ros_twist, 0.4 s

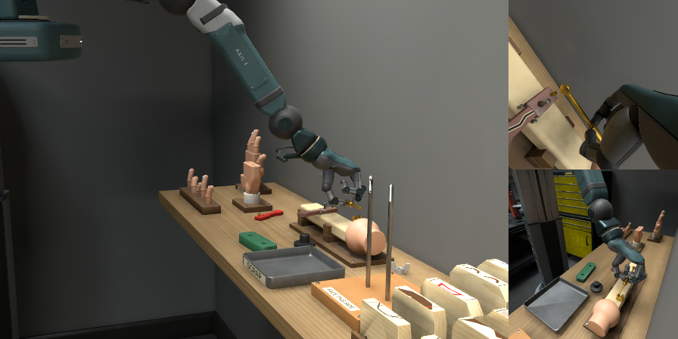R 763 -61 89, 18 -30 -94, 95 30 9, 1, tips 18 34 106, 19 56 108, 7 44 63. Camera 500 -1537 458, 3 98 -19, 100 -4 0

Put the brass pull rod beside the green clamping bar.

twist: {linear: {x: -0.010, y: 0.006, z: 0.019}, angular: {x: 0.01, y: -0.01, z: -0.01}}
gripper: {position: 0.000}
thumb: {thumb_x: 0.000, thumb_y: 0.000, thumb_z: 0.000}
index: {index_x: 0.000, index_y: 0.000, index_z: 0.000}
middle: {middle_x: 0.000, middle_y: 0.003, middle_z: -0.001}
